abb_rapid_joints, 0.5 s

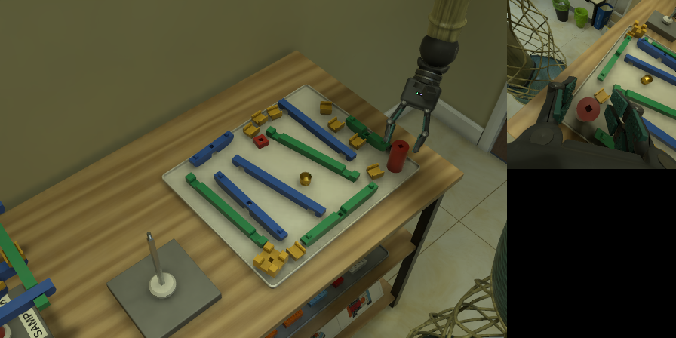R joints 139 36 -28 135 -122 35 -5, 398 -346 112, 10 67 -74, 99 -14 0, 60. Torso joints 705. Base. Camera 420 650 1147, 22 -59 -78, -94 -34 0
MoveAbsJ [139.2,36.1,-28.4,134.6,-122.0,35.0,-5.1], vmax, fine, tool0;
g_MoveTo 60.0;
Set_torso [704.9];
Set_base [0.0,0.0,0.0];

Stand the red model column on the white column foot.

MoveAbsJ [138.7,36.5,-28.1,134.3,-121.9,34.7,-5.5], vmax, fine, tool0;
